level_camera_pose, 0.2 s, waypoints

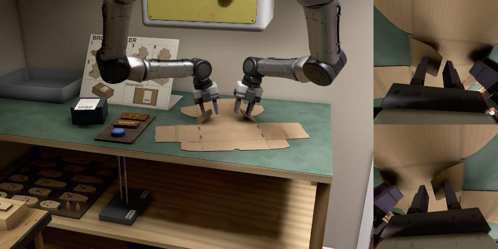R 208 582 1524, -25 97 -1, 97 25 4, 36. L 84 583 1517, 24 97 1, 97 -24 5, 36. Base. Camera 1468, 0 39 92, 100 1 0
R552645631475597499597525504036 L521646629524597501597476505036 B500500500

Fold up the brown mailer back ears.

R550650631476597499597525504036 L523650629524597501597476505036
